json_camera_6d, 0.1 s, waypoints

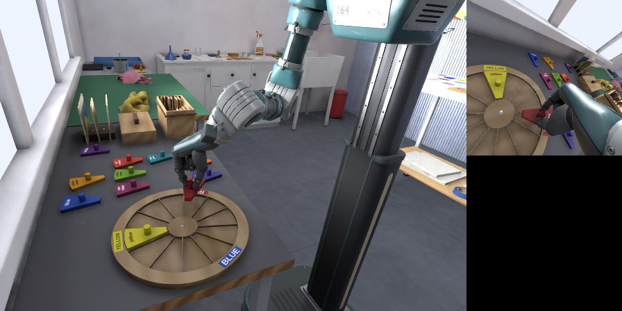R -99 61 629, -6 89 45, -93 -21 30, 3, tips 15 33 125, 16 57 126, 7 45 63, -10 42 56, -22 42 51. Base. Camera 425, 6 -89 -46
{"arm": {"position": [-0.099, 0.061, 0.629], "rotation": [-0.365, 0.404, -0.839, -0.929, -0.215, 0.301], "gripper": 0.003, "thumb": [0.015, 0.033, 0.125], "index": [0.016, 0.057, 0.126], "middle": [0.007, 0.045, 0.063], "ring": [-0.010, 0.042, 0.056], "little": [-0.022, 0.042, 0.051]}, "base": [0.000, 0.000, 0.000]}

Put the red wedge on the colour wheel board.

{"arm": {"position": [-0.096, 0.083, 0.634], "rotation": [-0.429, 0.392, -0.814, -0.901, -0.249, 0.355], "gripper": 0.000, "thumb": [0.016, 0.044, 0.121], "index": [0.017, 0.047, 0.123], "middle": [0.007, 0.045, 0.063], "ring": [-0.010, 0.042, 0.056], "little": [-0.022, 0.042, 0.051]}, "base": [0.000, -0.001, 0.000]}
